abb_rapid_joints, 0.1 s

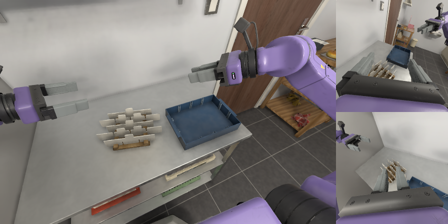R joints 142 94 70 131 103 61 -23, 442 -217 369, 58 70 -43, 75 -66 -5, 24. L joints 164 -14 -18 118 130 -106 88, 499 120 338, 34 -91 -26, -93 -36 3, 94. Torso joints 710. Base. Camera 125 -26 605, 64 -22 -74, -32 -95 0
T_ROB_R: MoveAbsJ [142.2,94.2,69.7,130.7,103.0,60.9,-23.0], vmax, fine, tool0;
T_ROB_R: g_MoveTo 24.2;
T_ROB_L: MoveAbsJ [164.1,-14.5,-18.1,117.9,130.0,-106.0,87.8], vmax, fine, tool0;
T_ROB_L: g_MoveTo 94.0;
Set_torso [710.4];
Set_base [0.0,0.0,0.0];

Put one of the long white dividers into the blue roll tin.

T_ROB_R: MoveAbsJ [137.7,81.4,65.0,128.2,104.2,54.3,-24.5], vmax, fine, tool0;
T_ROB_L: MoveAbsJ [164.1,-14.4,-18.1,117.9,129.9,-106.1,87.8], vmax, fine, tool0;
Set_base [0.1,0.0,0.0];
